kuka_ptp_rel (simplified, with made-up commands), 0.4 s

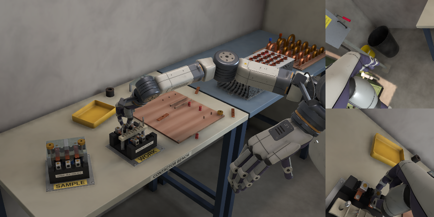R joints 99 32 -108 55 66 -76 83, 747 -374 70, 3 -1 -100, 58 -81 3, 5, tips 15 33 123, 16 61 124, 6 45 62, -10 42 56, -22 42 51. L joints 129 57 -84 88 91 -98 31, 527 337 390, 0 0 -100, -100 0 0, 96, tips 15 12 123, 21 -106 124, 4 -106 125, -13 -107 122, -28 -104 102. Torso joints 556. Base. Camera 836 895 904, -16 -84 -51, -99 17 3

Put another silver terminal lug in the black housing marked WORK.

R: GRIP(8.0)
R: SET_thumb({thumb_x -1.0, thumb_y -9.1, thumb_z 2.0})
R: SET_index({index_x -1.0, index_y 9.1, index_z 2.0})
